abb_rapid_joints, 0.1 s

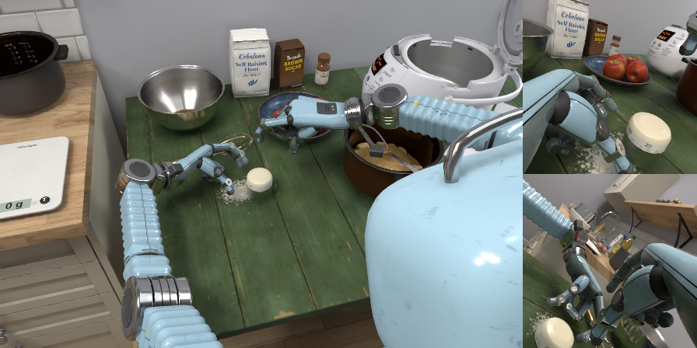R joints 86 57 -77 76 -17 35 93, 666 -5 160, 23 35 -91, 22 89 40, 33, tips 16 49 128, 16 129 127, 7 69 82, -9 63 71, -21 61 63. L joints 60 28 -3 43 89 -71 -17, 700 90 48, -40 -69 -60, -87 50 0, 79, tips 16 -41 127, 26 -137 128, 7 -136 127, -9 -63 72, -21 -61 63. Torso joints 282. Camera 35 202 735, 68 -18 -71, -25 -97 1
T_ROB_R: MoveAbsJ [85.9,57.2,-76.7,75.5,-16.9,34.6,93.0], vmax, fine, tool0;
T_ROB_R: g_MoveTo 33.3;
T_ROB_R: Set_thumb [16.4,49.1,128.0];
T_ROB_R: Set_index [16.3,128.5,127.2];
T_ROB_R: Set_middle [7.0,69.2,81.7];
T_ROB_R: Set_ring [-9.1,62.8,71.2];
T_ROB_R: Set_little [-20.6,60.6,62.6];
T_ROB_L: MoveAbsJ [60.3,28.0,-2.5,42.5,89.4,-71.3,-16.6], vmax, fine, tool0;
T_ROB_L: g_MoveTo 79.1;
T_ROB_L: Set_thumb [16.4,-41.0,127.4];
T_ROB_L: Set_index [25.6,-136.8,127.6];
T_ROB_L: Set_middle [6.6,-136.4,127.2];
T_ROB_L: Set_ring [-9.3,-62.9,71.7];
T_ROB_L: Set_little [-20.5,-60.9,63.0];
Set_torso [281.9];

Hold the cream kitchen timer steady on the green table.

T_ROB_R: MoveAbsJ [88.7,56.0,-81.2,71.8,-24.0,42.5,95.8], vmax, fine, tool0;
T_ROB_R: g_MoveTo 32.5;
T_ROB_R: Set_thumb [16.6,49.9,128.0];
T_ROB_R: Set_index [16.3,128.6,127.2];
T_ROB_R: Set_middle [7.1,68.4,81.2];
T_ROB_R: Set_ring [-9.2,62.9,71.2];
T_ROB_R: Set_little [-20.4,60.5,62.6];
T_ROB_L: MoveAbsJ [60.2,28.1,-2.5,43.0,89.3,-71.4,-16.3], vmax, fine, tool0;
T_ROB_L: g_MoveTo 78.9;
T_ROB_L: Set_thumb [16.3,-40.7,127.2];
T_ROB_L: Set_index [25.6,-137.2,127.3];
T_ROB_L: Set_middle [7.4,-136.6,127.2];
T_ROB_L: Set_ring [-9.3,-63.0,72.1];
T_ROB_L: Set_little [-19.7,-61.0,63.0];
Set_torso [280.8];
